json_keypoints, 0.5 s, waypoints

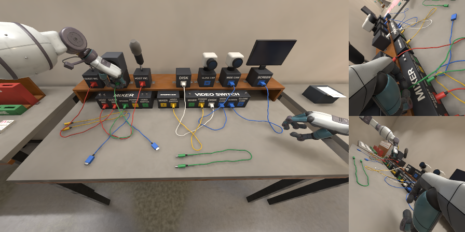R 564 -503 66, 30 40 -87, 52 70 50, 9, tips 24 37 133, 26 79 135, 9 54 93. L 827 329 130, 23 17 -96, -13 98 14, 0, tips 26 -49 133, 28 -69 135, 9 -55 84. Base. Head 0 45. Camera 245 0 479, 71 0 -71, 0 -100 0
{"right": {"points": [527.6, -550.5, 170.1, 556.5, -512.7, 59.0, 571.4, -492.7, 73.4], "thumb": [24.3, 37.4, 133.3], "index": [26.0, 79.0, 135.4], "middle": [8.9, 54.4, 93.3]}, "left": {"points": [798.9, 309.2, 244.8, 825.8, 338.8, 131.2, 828.4, 319.2, 128.4], "thumb": [25.6, -48.5, 133.4], "index": [27.6, -69.1, 135.3], "middle": [8.7, -54.5, 83.6]}, "base": [0.0, 0.0, 0.000], "head": [0.000, 0.785]}

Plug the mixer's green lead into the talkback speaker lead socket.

{"right": {"points": [529.8, -550.4, 168.6, 558.4, -512.6, 57.4, 573.3, -492.5, 71.8], "thumb": [24.2, 37.4, 133.6], "index": [25.8, 79.0, 135.3], "middle": [8.9, 54.4, 93.4]}, "left": {"points": [809.5, 308.7, 246.4, 837.2, 338.3, 133.0, 839.9, 318.7, 130.3], "thumb": [25.7, -60.1, 127.1], "index": [29.4, -57.8, 128.8], "middle": [8.7, -55.5, 81.3]}, "base": [0.2, 0.0, 0.000]}
